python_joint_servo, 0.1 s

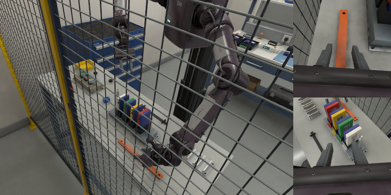R joints 93 51 -124 123 -15 2 -113, 378 2 1097, 7 74 -67, 100 -9 0, 40. L joints 42 65 -98 62 -6 47 -141, 430 393 880, 32 -68 -67, -91 -42 0, 42. Torso joints 928. Base. Camera 666 883 1651, -34 -71 -62, -92 37 9
right.servo_j([1.617, 0.883, -2.172, 2.142, -0.270, 0.034, -1.971])
right.gripper.move(0.040)
left.servo_j([0.730, 1.137, -1.715, 1.077, -0.104, 0.812, -2.462])
left.gripper.move(0.042)
torso.move(0.928)
base.move(0.000, 0.000, 0.000)

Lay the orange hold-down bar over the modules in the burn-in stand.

left.servo_j([0.711, 1.106, -1.710, 1.032, -0.091, 0.825, -2.460])
